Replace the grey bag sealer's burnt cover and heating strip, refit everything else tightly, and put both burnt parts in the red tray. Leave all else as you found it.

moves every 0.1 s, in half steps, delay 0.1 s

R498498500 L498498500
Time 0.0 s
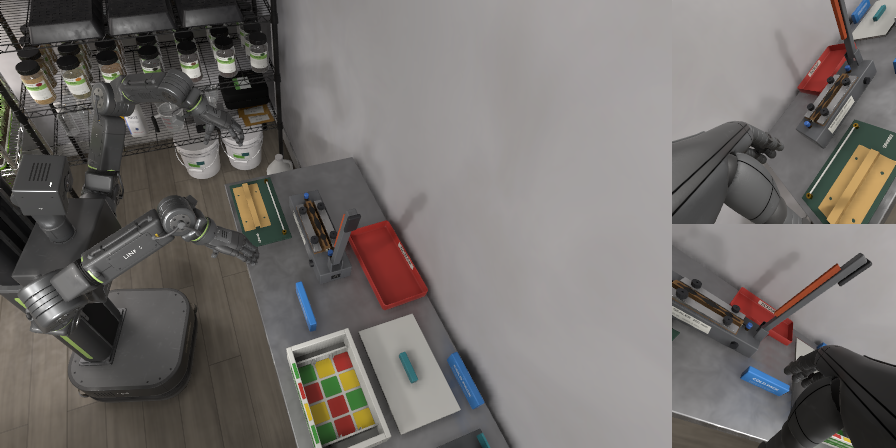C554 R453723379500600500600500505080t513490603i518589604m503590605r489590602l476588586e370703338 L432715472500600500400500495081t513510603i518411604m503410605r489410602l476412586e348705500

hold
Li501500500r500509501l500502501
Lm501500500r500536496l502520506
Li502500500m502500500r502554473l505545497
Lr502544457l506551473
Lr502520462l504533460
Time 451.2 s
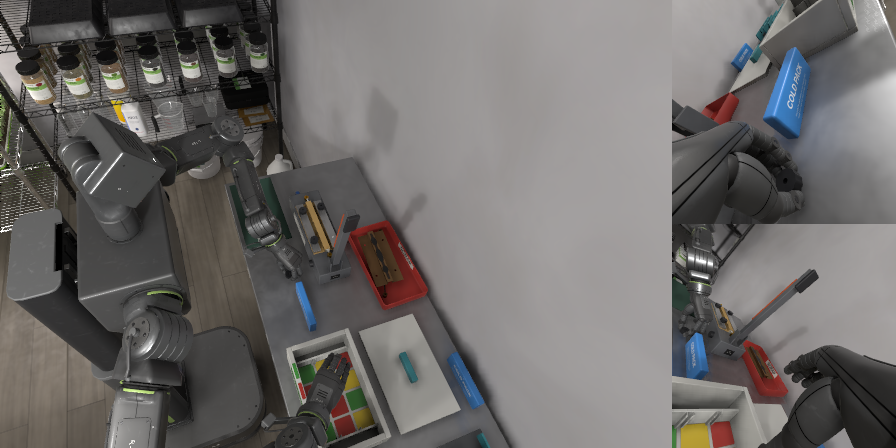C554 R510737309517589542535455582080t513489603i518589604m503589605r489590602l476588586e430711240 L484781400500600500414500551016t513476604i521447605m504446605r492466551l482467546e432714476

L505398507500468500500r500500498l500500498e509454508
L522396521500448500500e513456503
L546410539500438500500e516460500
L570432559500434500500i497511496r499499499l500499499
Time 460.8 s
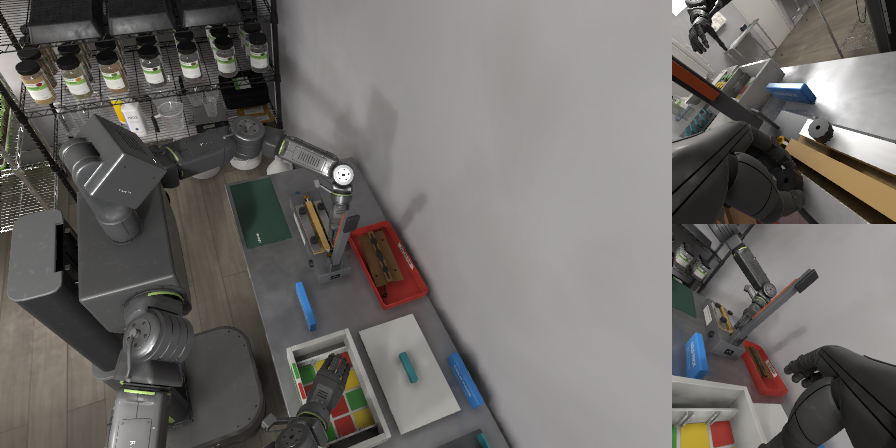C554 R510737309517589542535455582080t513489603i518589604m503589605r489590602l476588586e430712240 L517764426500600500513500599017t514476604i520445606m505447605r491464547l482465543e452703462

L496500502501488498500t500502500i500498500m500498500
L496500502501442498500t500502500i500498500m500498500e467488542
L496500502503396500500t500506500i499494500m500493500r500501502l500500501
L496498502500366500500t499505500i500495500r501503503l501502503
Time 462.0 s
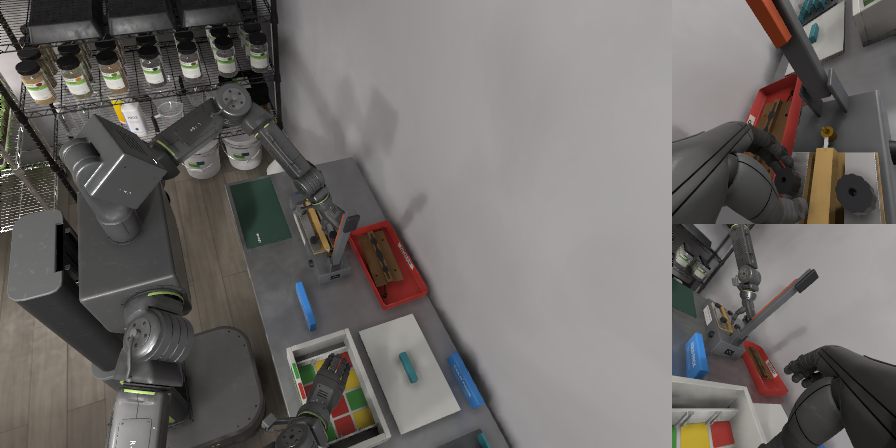C554 R510737309517589542535455582080t513489603i518589604m503589605r489590602l476588586e430712240 L516764426498600501409498542030t512482604i520439605m506438605r492466554l482467549e442683472

L500496503501374496500r500500501l501500501
L500496500501374496500t503499501i500503500m500503500e545526462
L500496497501408496500t502494501i500508500m500509500
Lt502501500i500500501m499500500
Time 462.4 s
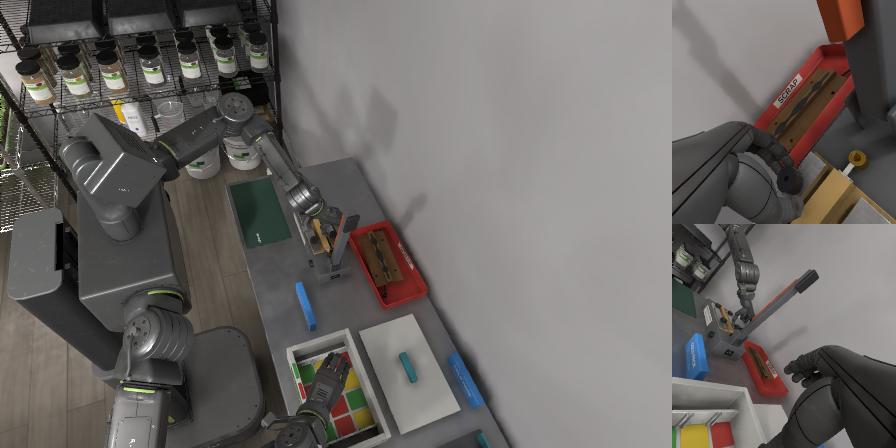C554 R510737310517589541535455582080t513489603i518589604m503589605r489590602l476588586e430712240 L516764426499600500403499477026t511478604i520440605m506439605r492467555l482468550e444691471

L499498502t501493498i499503499m500503499r500500499l500499499
Lt502486495i499505498m500506497r500500497l500500498
Lt502478493i499511497m500511497
Ll501500498
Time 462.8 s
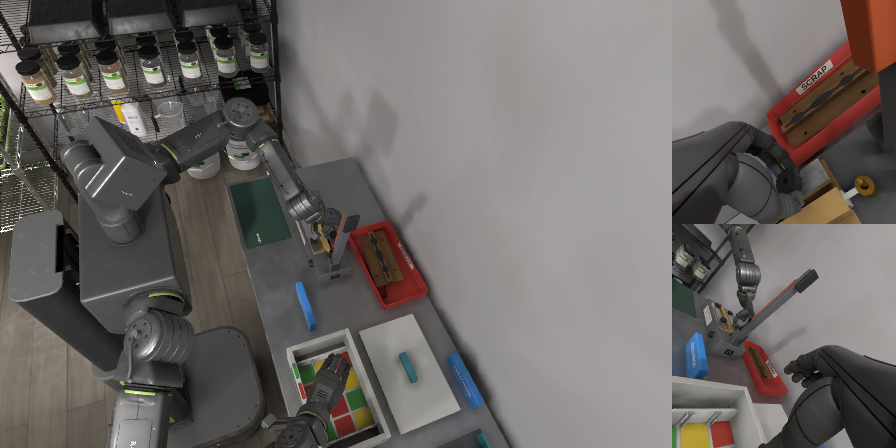C554 R510737309517589542535455582080t513489603i518589604m503589605r489590602l476588586e430713240 L516764426500600500409500458019t513475603i519444605m505443604r492466554l482467549e447691468

Lt502481494r500500498l501500498
Lr500500498
Lt502481493r500500498l500500498
Lr500500498l500500498
hold
Lr500500498l500500498
L499500502499534502500
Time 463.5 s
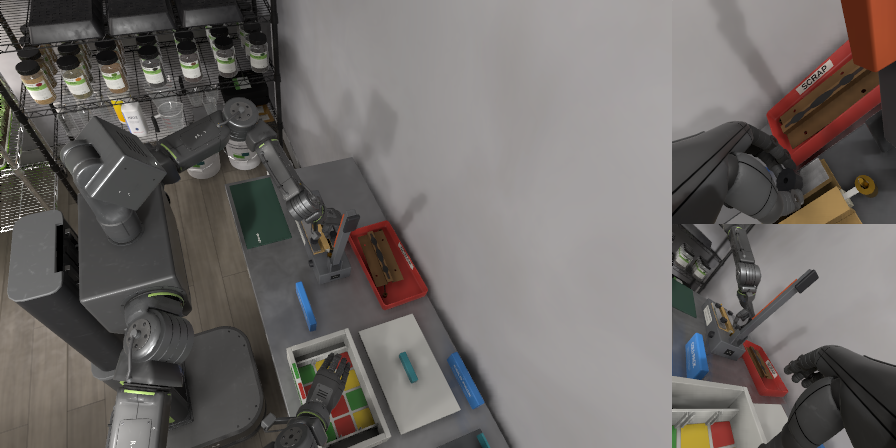C554 R510737309517589542535455582080t513489603i518589604m503589605r489590602l476588586e430713240 L516764426500600500409500458017t513474604i520445605m505444605r492467550l482467545e447691468

L497500503499582502500e462486533
L497500503500614500500
L495500503500618500500t501481493i499507498r500499499l500499499
L496502502498610499500e490454502
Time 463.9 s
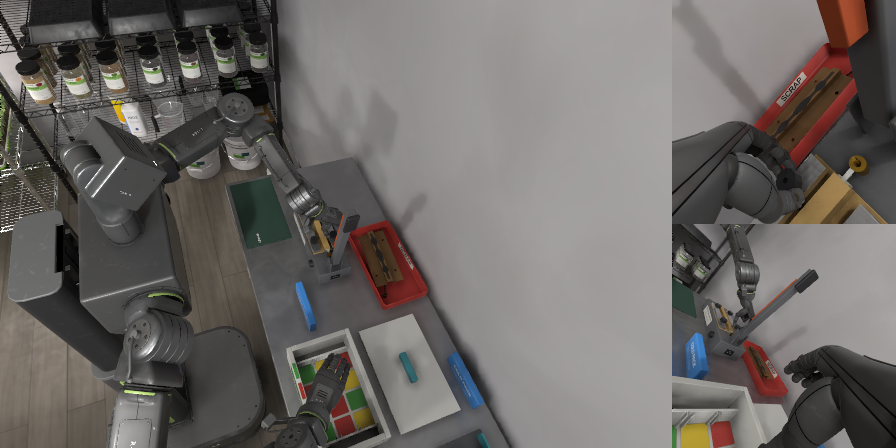C554 R510737309517589542535455582080t513489603i518589604m503589605r489590602l476588586e430713240 L516764426499600500400499491016t514474604i520445605m505444605r492467549l482467544e443690472

L497500503498600499500e502466494
L500498503498592499500e496510505
L500500503498586499500t499483493i498509497m500510496r499499499l500499500
L500500503498590499500
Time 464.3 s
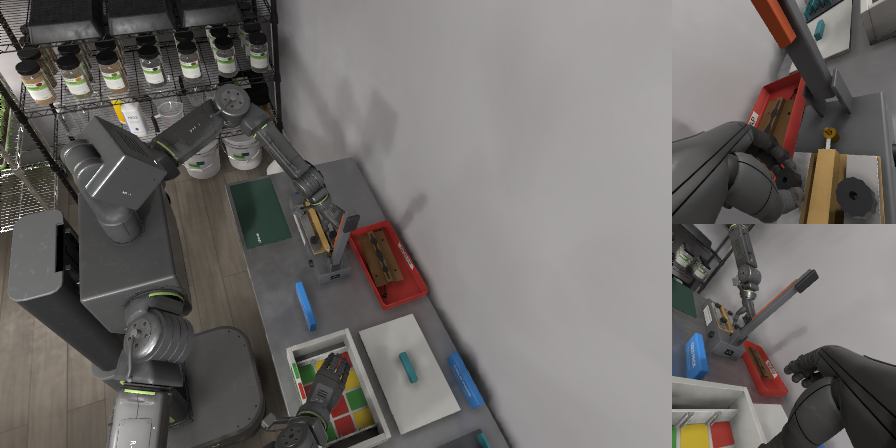C554 R510737309517589542535455582080t513489603i518589604m503589605r489590602l476588586e430713240 L516764426499600501413498549016t515473604i520445605m505444605r492466548l482466543e441685473

L500500503497610500500
L500500503497632500500
L499500502497648500500m499509497r500499500e571564432
L498500499494642500500t498488496i499506498m500506498e586534411
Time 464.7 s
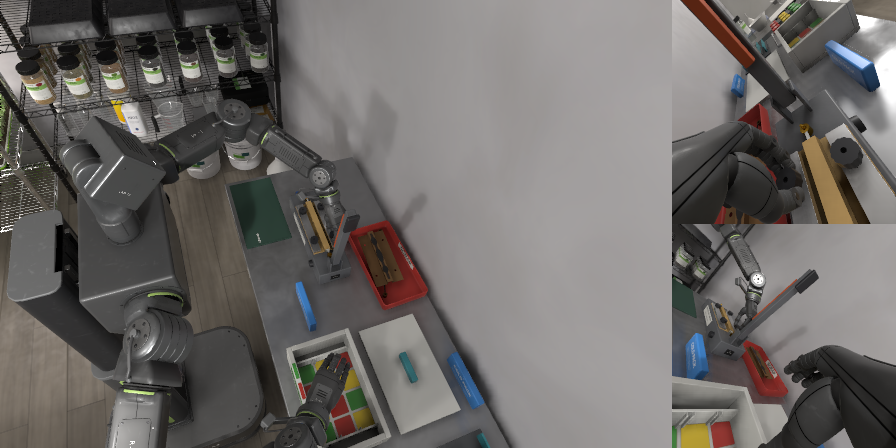C554 R510737309517589541535455582080t513489603i518589604m503589605r489590602l476588586e430713240 L516764426499600502456498590016t515473603i520445605m506444604r491465547l482465543e442699473

L498498499494600500500t499497499i500502499m500502499
L498498499497552500500t500501500i500499500m501500500r500501500
Lt500501500m500499500
L496498499500492500500t499501500i500498500m500498500
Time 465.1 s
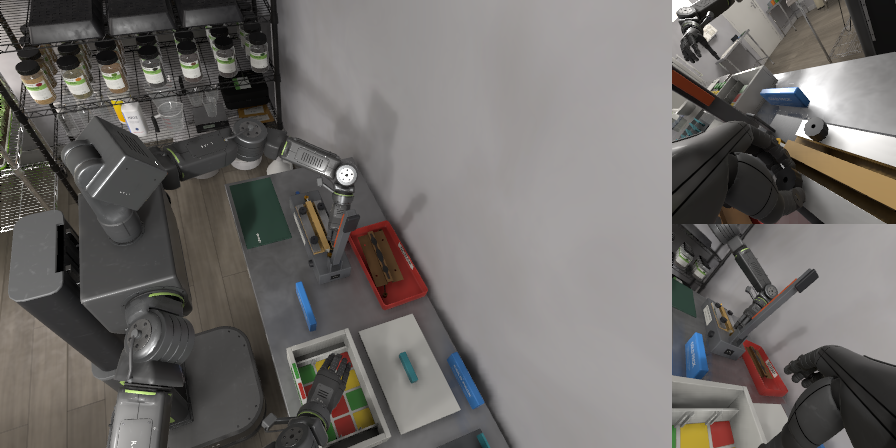C554 R511737309517589542535455582080t513489603i518589604m503589605r489590602l476588586e430713240 L517764426500600500518500598018t516475604i520444604m505444604r491465547l482465543e453703461

L497500500500446500500t499502500i500497500m500497500
L497500500500400500500t499503500i500497500m500497500e436478569
L496498502501366498500i500499500m500499500
Re503498500 L494496500498358499500t499503500r500500501l500500501e434430562
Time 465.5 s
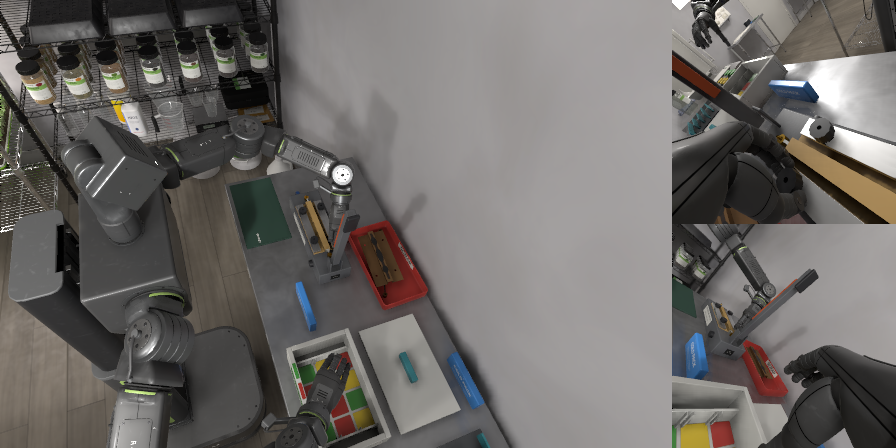C554 R510737309517589542535455582080t513489603i518589604m503589605r489590602l476588586e430713240 L517764426500600501495499600024t515477604i520441605m505441604r491465547l482465543e449702466

L494496498497376497500t499503500i500499500m500499500l500501503
L495496496495398496500t498503501i500499501m500499501r500500504
L495498496497416497500r500501503l501501504
L494498498498424499500t499502501l501501503e512418476
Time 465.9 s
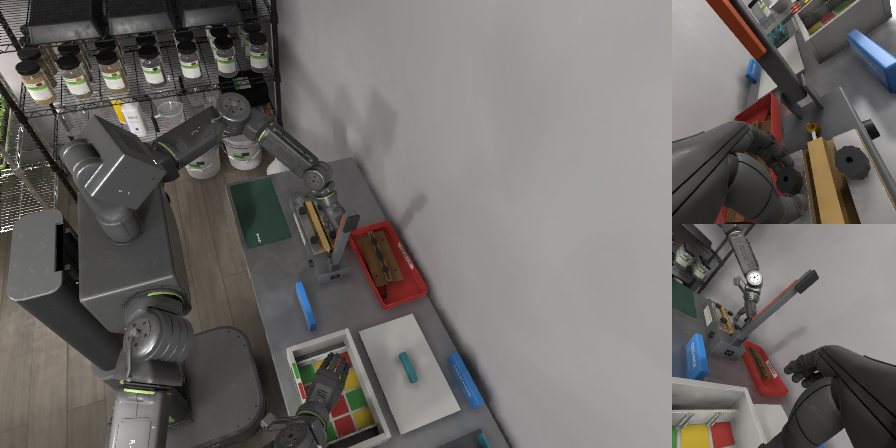C554 R510737310517589542535455582080t513489603i518589604m503589605r489590602l476588586e430713240 L516764426499600501429499570028t514481604i520440605m505440605r492466549l481466545e441690474

L494498498499420502500i500499500r500500504l501501503e501480496
L496498499497412500500r500500504e491536513
L499496502500400497500
L500496503500382497500l500500501
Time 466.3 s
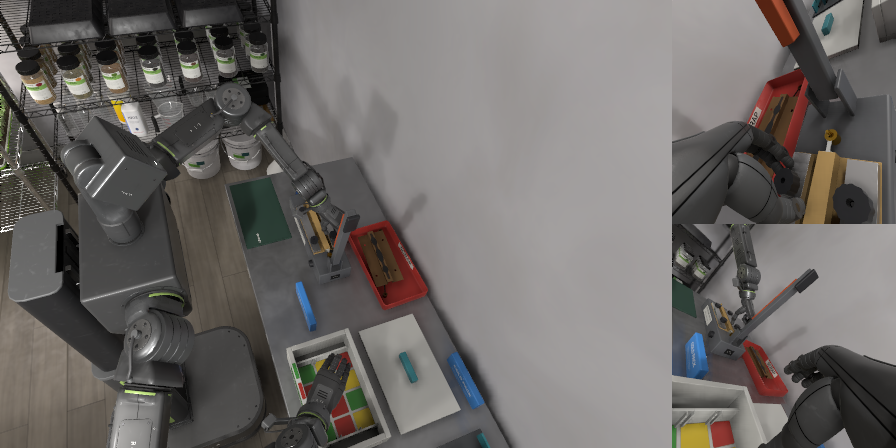C554 R510737309517589542535455582080t513489603i518589604m503589605r489590602l476588586e430713240 L516764426498600501405498532029t510480604i520439605m505439605r492466554l482467549e442683472

L500496500501370496500t504499500i500503500m500503500r500500501
L500498497500398497500t503496500i500508500m500505500
L498500499501440498500i500508500m500505500
L499500502501478498500m500505500
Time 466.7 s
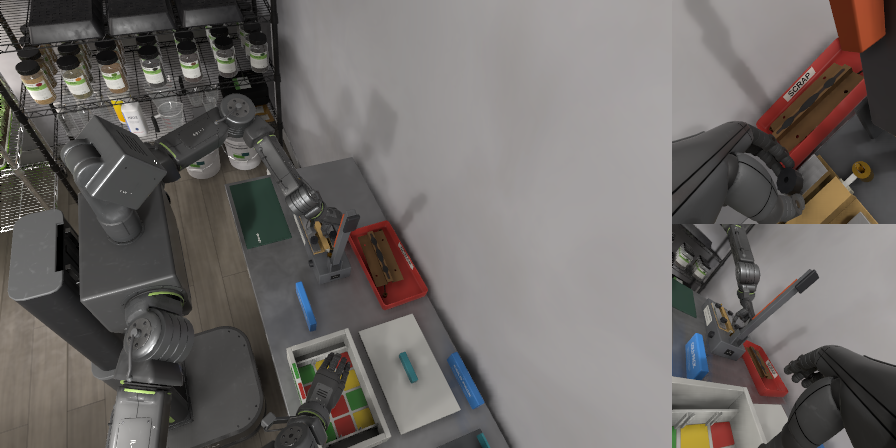C554 R510737309517589541535455582080t513489603i518589604m503589605r489590602l476588586e430713240 L516764426499600499406499466023t512478604i520442606m505442605r492466555l482467550e446691470

Lt500499500i500502499m500502499
Lt501490497i499505498m500505497r500500498l500500499
Lt502482494i499509497m499509496l501500498
Lt502479492i498511497m499510496r500500497
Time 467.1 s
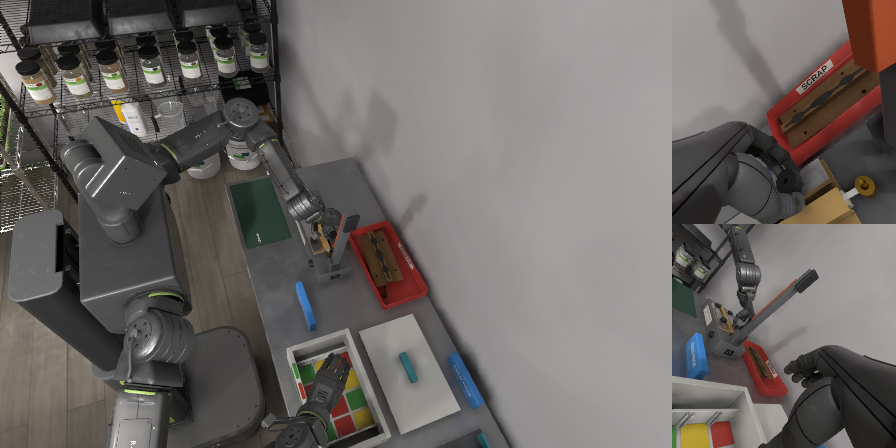C554 R510737309517589541535455582080t513489603i518589604m503589605r489590602l476588586e430713240 L516764426500600500409500458019t513476604i520445605m506444605r492466555l482467550e447692468

Ll501500498
L497498503m500510496r500500498l501500498
Lt501481493i498511496r500500498
Lr500500498l500500498
hold
L497498503500522500500r500500498l500500498e491488508
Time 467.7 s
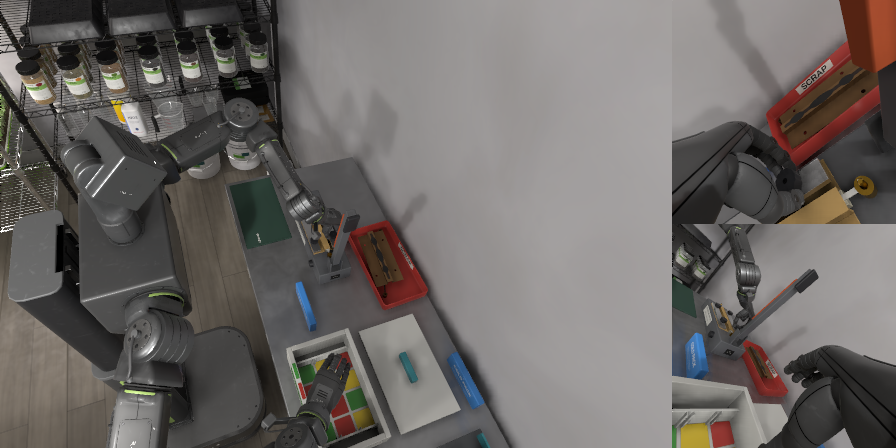C554 R510737309517589542535455582080t513489603i518589604m503589605r489590602l476588586e430713240 L516764425500600500409500458017t513475604i519446605m505445605r492467551l483467546e447692468

L497498503500568500500
L496498505500606500500
L495498503499618502500r500499498l500499499e463468529
L495500503499614502500
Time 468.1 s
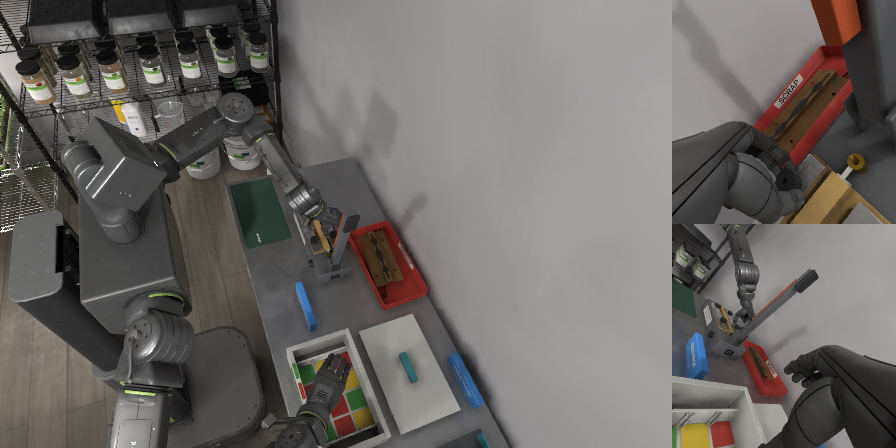C554 R510737309517589542535455582080t513489603i518589604m503589605r489590602l476588586e430713240 L516764426499600500400499495017t513475604i519446605m505445605r492467549l482467544e443690472

L496500505498604499500
L499498504500594497500e492502506
L499498504498588496500
L499498504498586499500
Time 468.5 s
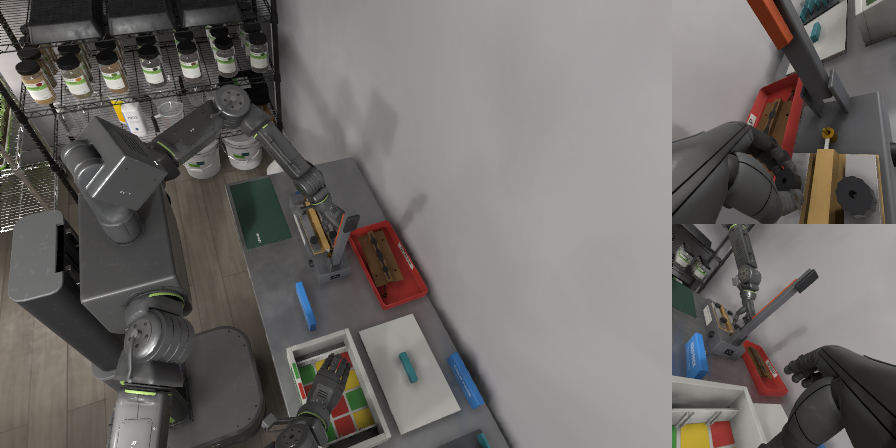C554 R510737309517589542535455582080t513489603i518589604m503589605r489590602l476588586e430713240 L516764426499600501414498551016t513474604i519446605m505445605r492466548l482466544e441685473

L499500504497604500500t500481493i499511497m500510497r499499499l500499499
L500500503497626500500
L500500503497644500500e565568439
L499500502496648499500t499484495i499510497m499509497r500499500
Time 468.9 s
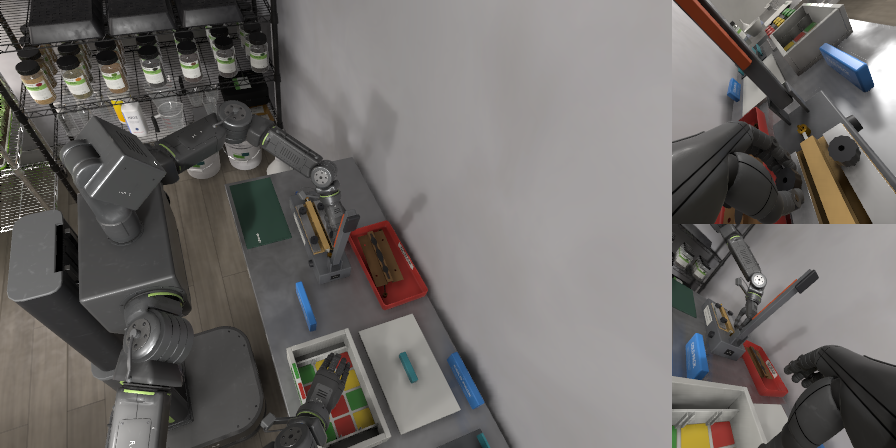C554 R510737309517589542535455582080t513489603i518589604m503589605r489590602l476588586e430713240 L516764426499600502460498592017t514474604i520446605m506445605r491465547l482465543e442698473

L500498500496614499500t500493498i499504499m500504499e576518420
Lt500501500i500499500m500500499r500501500
Lm500499500r500501500
L497498500500502500500t500501500i500498500m500498500
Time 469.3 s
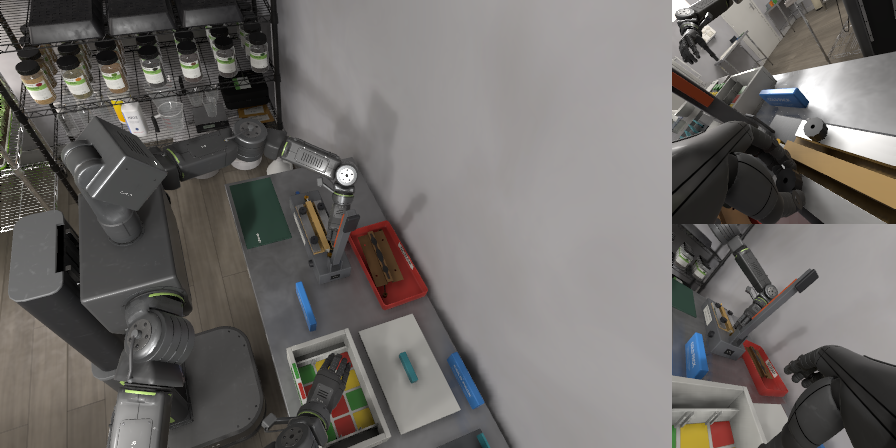C554 R510737309517589542535455582080t513489603i518589604m503589605r489590602l476588586e430713240 L517764426500600500518500598020t514476604i520445605m506444605r491465547l482465543e453703462

L496498502500462500500t499501500i500498500m500497500
L497500500500414500500t499504500i499495500m500495500l500500501e443482561
L496500502501374498500t499505500m500497500r500500503l500500502
L494498500501356498500m500498500r500501503l500501502e431434570
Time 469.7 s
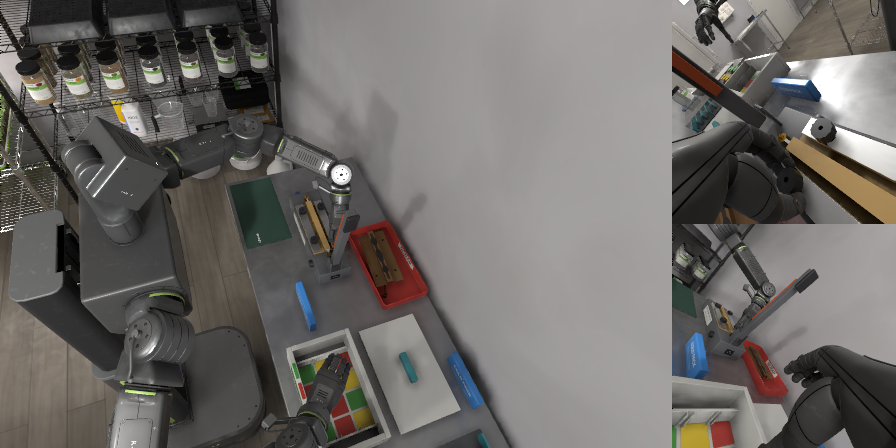C554 R510737309517589542535455582080t513489603i518589604m503589605r489590602l476588586e430713240 L517764426500600501492499600026t513479604i520441605m506440605r491466547l482465543e450702465

L493496499497368497500i500499500r500501506l501502505
L495496496495392496500l500501503
L498496496495414496500l500500503e504402485
L497498497498424499500r500500502l500500501e517408470
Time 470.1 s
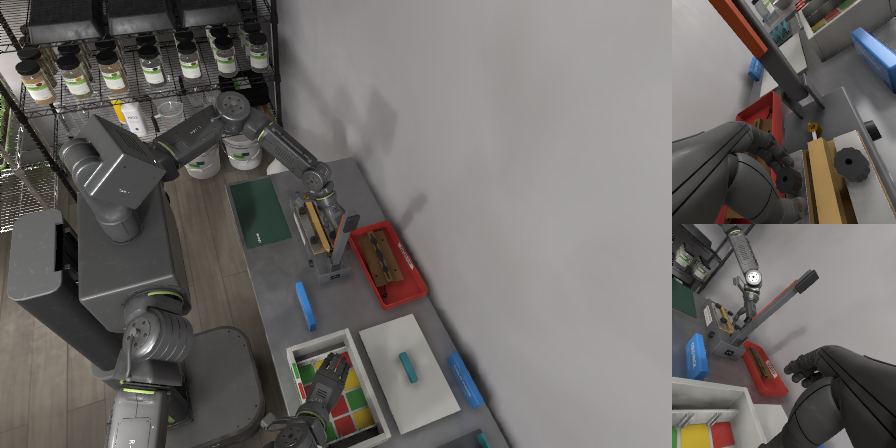C554 R510737309517589542535455582080t513489603i518589604m503589605r489590602l476588586e430712240 L516764426500600501427499569031t513482604i520439605m506439605r492467553l482467548e441691474

L494498498499422502500l501500501e509452484
L494498498497414500500l501500501e496524507
L497496500498408499500r500500501l500500501
L502496504500392497500t502502501l500500501
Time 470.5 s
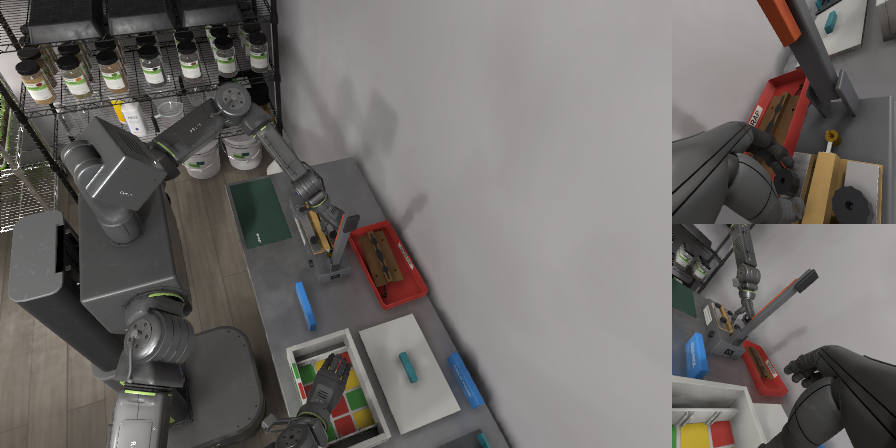C554 R510737309517589542535455582080t513489603i518589604m503589605r489590602l476588586e430713240 L516764425498600501404498529029t510480604i520439605m506439605r492467555l482467549e442682471

L500498503500374497500t503504501
L500498500501384496500t503498501i500506500m500505500e543530465
L500498497501422496500t502498501i500510500m500511500
L498498499501464498500t501497501i500506500m500507500
